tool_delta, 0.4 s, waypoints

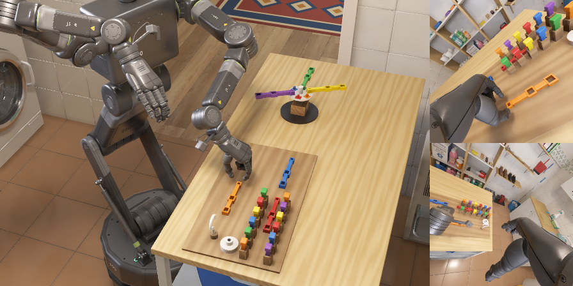R -202 975 1368, 0 100 0, 68 0 -73, 96, tips 15 -12 123, 21 106 124, 4 106 125, -13 107 122, -28 104 102. L 33 1298 1430, 0 100 1, -94 -1 33, 15, tips 16 -26 124, 15 -69 125, 7 -43 74, -10 -41 66, -21 -39 60. Base. Camera 1352, -2 63 78, 100 3 0

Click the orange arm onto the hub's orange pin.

R500500500500500500500 L503499510500501501501t500500500i500500500m500500500r500501500l501500499 B500500500
